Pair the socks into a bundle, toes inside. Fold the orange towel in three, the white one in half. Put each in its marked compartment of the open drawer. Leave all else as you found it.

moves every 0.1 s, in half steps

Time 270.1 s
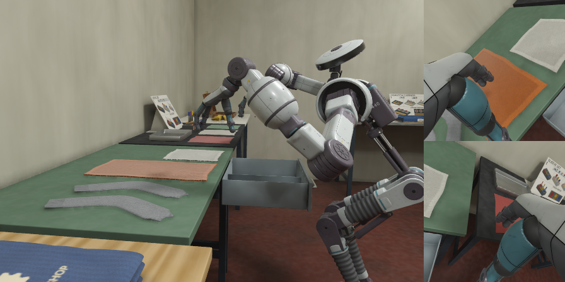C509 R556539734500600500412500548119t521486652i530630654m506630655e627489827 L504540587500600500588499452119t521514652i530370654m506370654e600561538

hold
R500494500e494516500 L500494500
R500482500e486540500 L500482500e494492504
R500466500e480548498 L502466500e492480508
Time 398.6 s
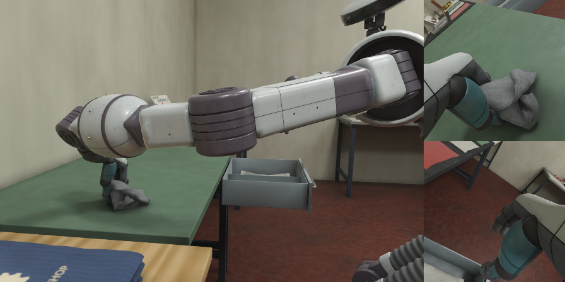C509 R595554700500600505514495599070t522513653i530603654m506604655e707498667 L430581496501600501470501405017t521466653i530428655m506428655e506514406

L500442500i500503500
L502430500e500472492
L502428502m500502500
L500438500t500497500
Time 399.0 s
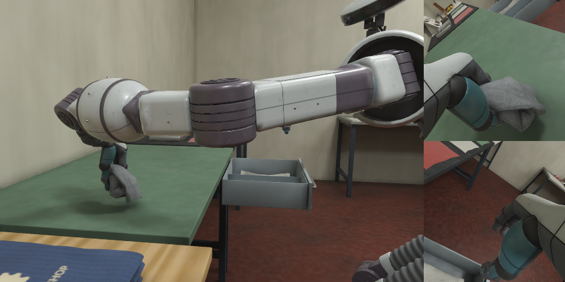C509 R595553700500600505515495599070t522513653i530603654m506604655e707498667 L430568496500600501470501405017t521467654i530429655m506429655e506510405

L500452500
L498470500i500503499
L500486500t500496499m500502499
hold
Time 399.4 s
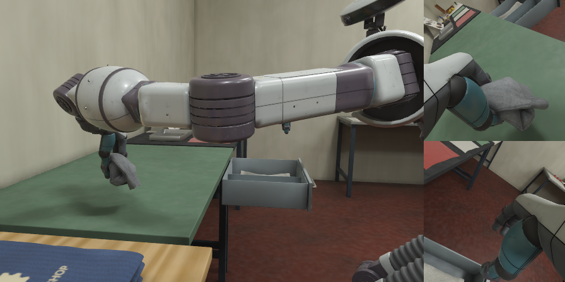C509 R595553700500600505515495599070t522513653i530603654m506604655e707498667 L430561496500600501470501405016t521467654i530430655m506430655e506508404

hold
hold
hold
hold
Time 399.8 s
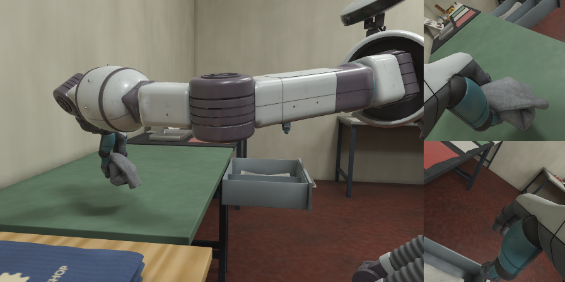C509 R595554700500600505515495599070t522513653i530603654m506604655e707498667 L430560496501600501470501405015t521466653i530430655m506430654e506508404

hold
hold
hold
hold
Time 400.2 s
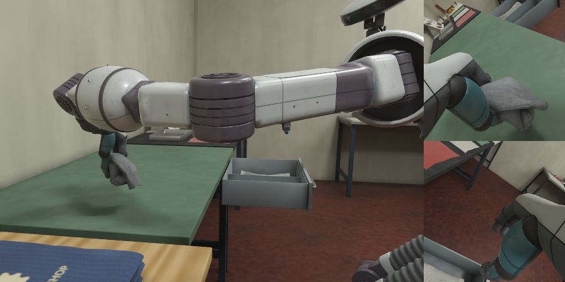C509 R595554700500600505515495599070t522513653i530603654m506604655e707498667 L430561496501600501470501405015t521466653i530430655m506430654e506508404

hold
hold
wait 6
L514500518
L527500541500498502500
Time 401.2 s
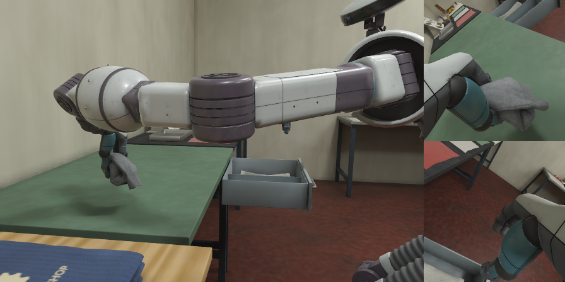C509 R595553700500600505514495599070t522513653i530603654m506604655e707498667 L431561497501600501470501404015t521466653i530430655m506430654e506508404

L545498565500496502500e500498500
L554496579500496502500e498498504
L560496591e494500512
L564498595502496502500e492500514
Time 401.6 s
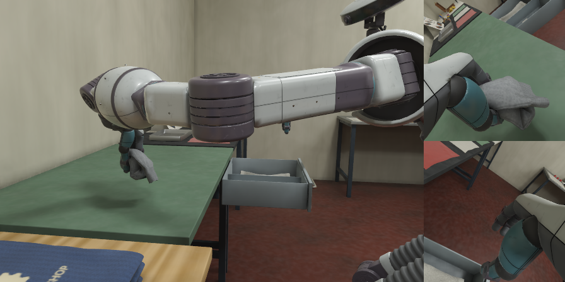C509 R595554700500600505515495599070t522513653i530603654m506604655e707497667 L441560513499600501473500404015t521466653i530430655m506430654e505508406

L564496595502496502500
L564496593502496502500
L564496595502496502500
L564496595502496502500e481502538
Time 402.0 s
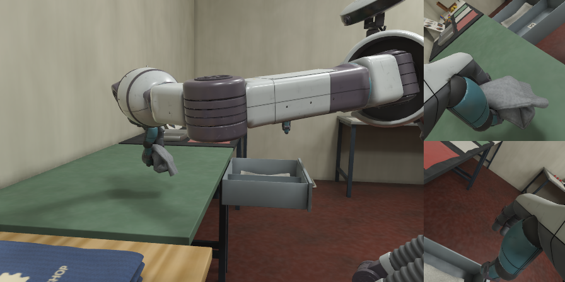C509 R595553700500600505515495599070t522513653i530603654m506604655e707498667 L454560533497600501476500403015t521466653i530430655m506430654e502509411

L564496595502496502500e479498544
L566496595e479500548
L566498595500498502500e479504552
L564496595500496504500e477502559
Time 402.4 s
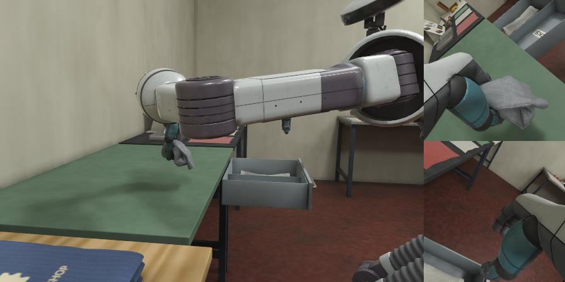C509 R595553700500600505515495599070t522513653i530603654m506604655e707497667 L468559553495600501478500402015t521466653i530430655m506430654e498509421

L564498595e479504560
L564498593502496502500e479502566
L564496593502496502500e480502568
L564496593502496504500e480498578
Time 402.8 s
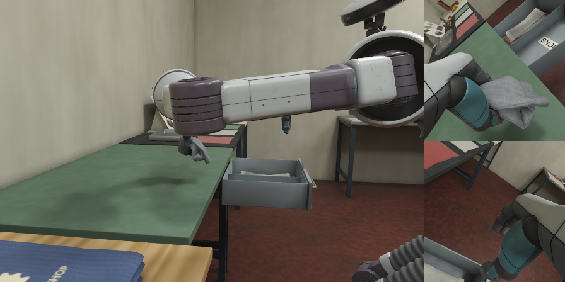C509 R595554700501600505515495599070t522513653i530603654m506604655e707498667 L481558572493600501481500402015t521466653i530430655m506430654e493509435

L566496595502496504500
L568500594
L570500592500498504500
L572502588500496506500e492500588
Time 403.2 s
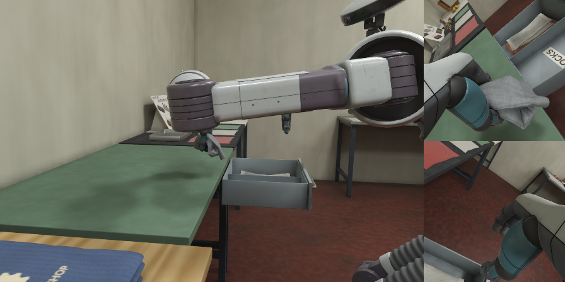C509 R595554700501600505515495599070t522513653i530603654m506604655e707498667 L495558592491600501483499401015t521466653i530430655m506430654e490510453

L578504584502496506500e494494582
L584506580502498506500
L588510574502500508500
L590512570502500510500
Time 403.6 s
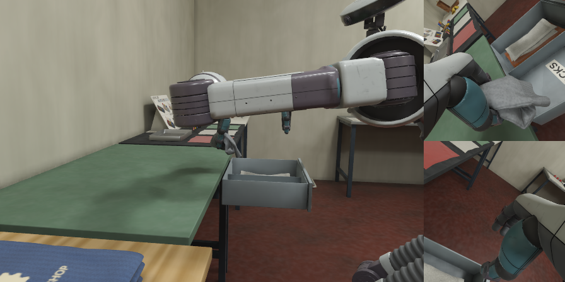C509 R595554700501600505515495599070t522513653i530603654m506604655e707498667 L512559609486599501485499401015t521466653i530430655m506430654e490510472

L595516562502500512500e508506580
L597520558504500512500e512506582
L597528554504500512500
L593544550502500512500
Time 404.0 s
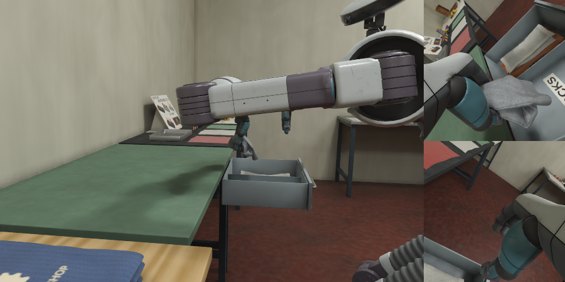C509 R595554700501600505515495599070t522513653i530603654m506604655e707498667 L531563622478598502485499401015t521466653i530430655m506430654e492512489

L571568540502500512500
L549594525502500508500e523554543
L524608511502500506500e520560518
L508612502502500504500e518564502
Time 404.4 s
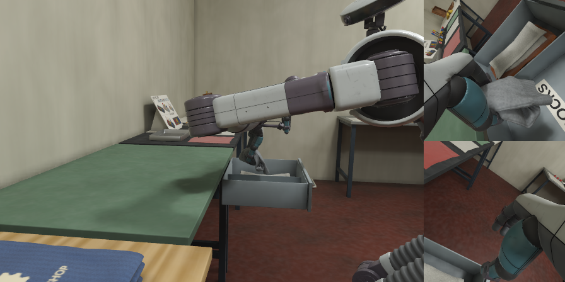C509 R595554700500600505515495599070t522513653i530603654m506604655e707498667 L543581628472596503486499401015t521466653i530430655m506430654e497522500

L504616498502500504500e518566494
L506614496502500504500e520564496
L520598496
L536580493
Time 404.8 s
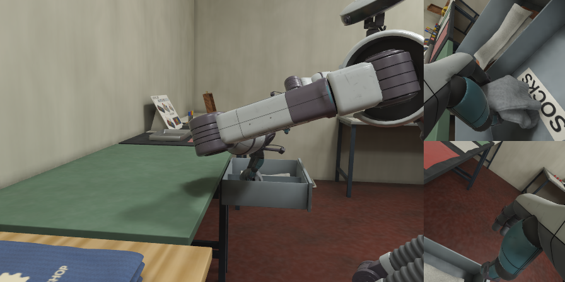C509 R595554700501600505515495599070t522513653i530603654m506604655e707498667 L545604627470595504486499401015t521466653i530430655m506430654e501535500

L554552491500500502500
L564532489e520534516
L566522491500500498500e518526514
L556522493500500492500e516526508
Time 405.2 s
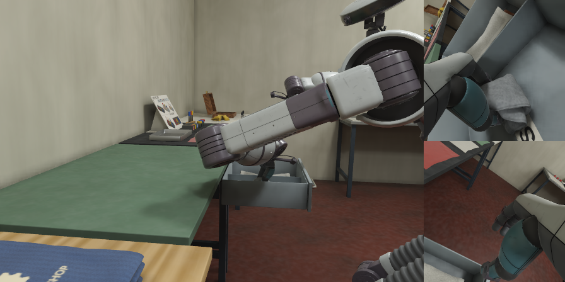C509 R595554700500600505515495599070t522513653i530603654m506604655e707498667 L557612626469595504486499401015t521466653i530430655m506430654e506544502

L540522495498500486500
L524522497498500484500
L510512498
hold
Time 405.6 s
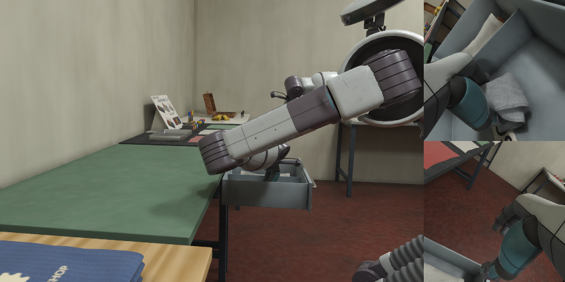C509 R595554700500600505514495599070t522513653i530603654m506604655e707498667 L563616625478597503486500401014t521466653i530431655m506430654e507547502

Li500502500
hold
Lt500498500i500501500m500501500
Lt500507501i500489502m499489502
Lt500523502i500474503m499470503
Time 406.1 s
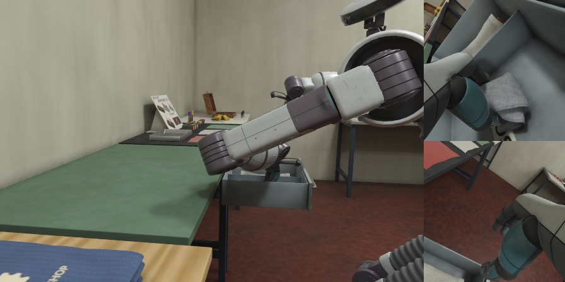C509 R595554700500600505515495599070t522513653i530603654m506604655e707498667 L563616625478598503486500401018t521468654i530429655m506428655e507548502

Lt501533500i500459501m500457500
Lt501528499i500464499m501469499
Li500466494m501482497
Lt500506499i500477494m500492498
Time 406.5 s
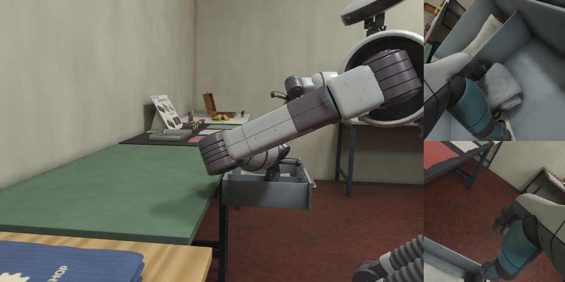C509 R595554700500600505515495599070t522513653i530603654m506604655e707498667 L563616625478598503486500401095t522501654i530385655m506386655e507548502

Li500484495
L500496500i500501501m500498500
L500478500i500509503
L500456500i500510503
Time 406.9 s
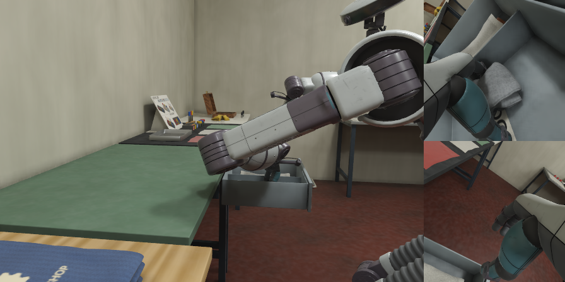C509 R595554700500600505515495599070t522513653i530603654m506604655e707498667 L563614625478597503486500401103t521502654i530376653m506382654e507547502

L500432500e484460508
L500416500e480448512
L500404502
L500404500498500498500
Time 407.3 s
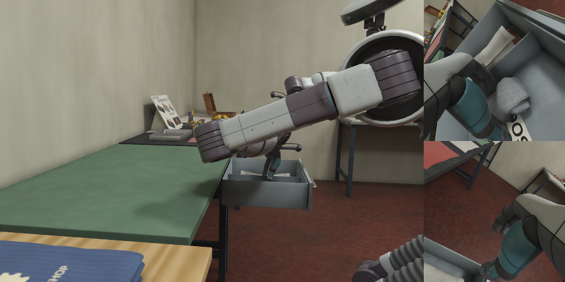C509 R595554700500600505515495599070t522513653i530603654m506604655e707498667 L563598625478597503486500401100t521502654i530381654m506382655e503538503

L498402500e482444510
L498402498e482440510
L488404490500498500500e482442500
L476408477498494498500e478448484
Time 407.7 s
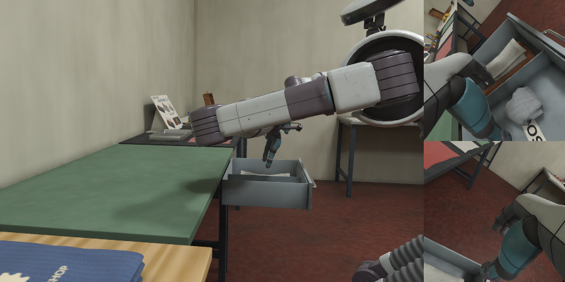C509 R595554700500600505515495599070t522513653i530603654m506604655e707498667 L563578624478598503486500401100t521502654i530381654m506382655e500527504

L459418463498490494500e473454457
L445434449498486490500e471466435
L429450438498484490500e472474417
L425460432498482490500e476484409
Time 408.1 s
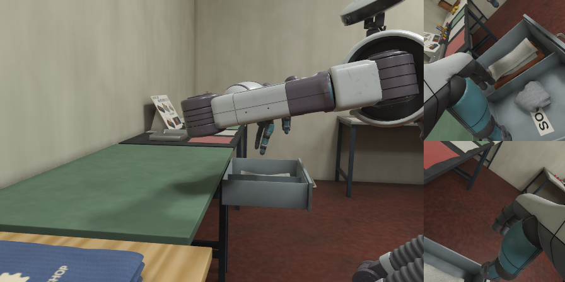C509 R595554700500600505514495599070t522513653i530603654m506604655e707498667 L552563614484599500495500400100t521502654i530381654m506382655e494519492

L424464430500482490500e480484402
L424466430500480488500e484482402
L424466430500480488500e488480402
L424466430500482488500e492482400
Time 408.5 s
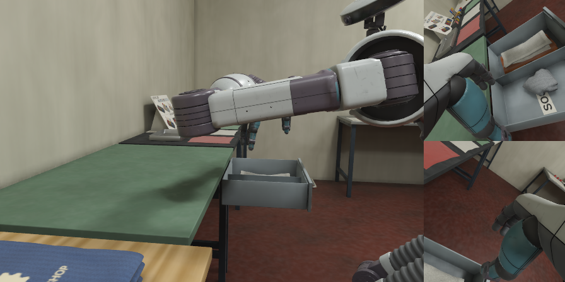C509 R595554700500600505514495599070t522513653i530603654m506604655e707498667 L536556599492600499509500400100t521502654i530381654m506382655e491516471

L425466434500484490500e496480404
L433470438500484490500
L447476451500486492500
L461484465500490496500
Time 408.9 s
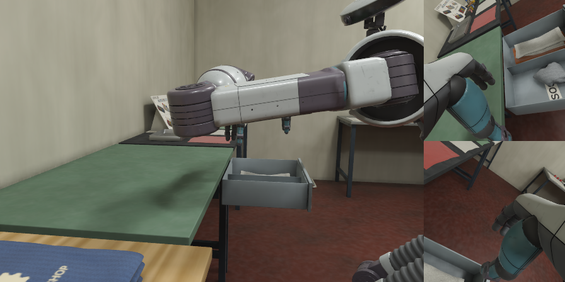C509 R595553700500600505514495599070t522513653i530603654m506604655e707498667 L523550587499600500520500402100t521502654i530381654m506382655e491513453

L478492482
L492496494498498500500
hold
R500500500 L502500502
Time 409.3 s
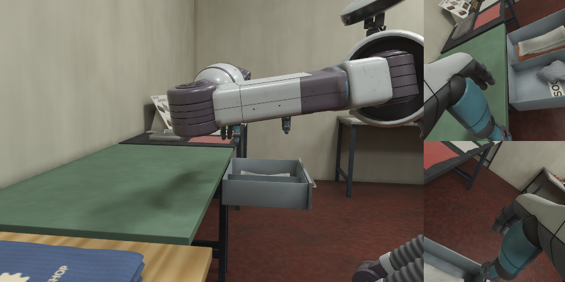C509 R595554700500600505515495599070t522513653i530603654m506604655e707498667 L520548584500600499522499403100t521502654i530381654m506382655e491512450

hold
hold
hold
hold
